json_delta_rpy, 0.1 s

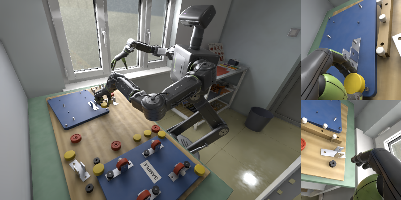R 480 -337 175, -1 0 -100, 99 16 -1, 96, tips 15 -12 123, 21 106 124, 4 106 125, -13 107 122, -28 104 102. L 561 56 76, 0 0 -100, -92 40 0, 33, tips 15 -22 124, 25 -70 125, 6 -71 125, -10 -43 56, -22 -42 51. Base. Camera 416 800 565, -16 -84 -52, -99 14 8

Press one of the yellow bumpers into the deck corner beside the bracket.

{"left": {"grip": 0.19}}
